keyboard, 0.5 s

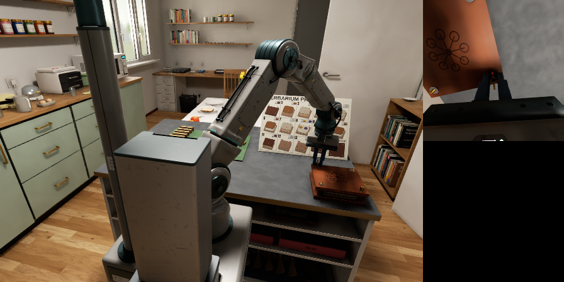R 431 483 839, 0 100 1, -91 0 42, 14. Base. Camera 560, 0 42 91, 100 1 0

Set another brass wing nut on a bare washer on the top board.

> a1 r2 w1 z25
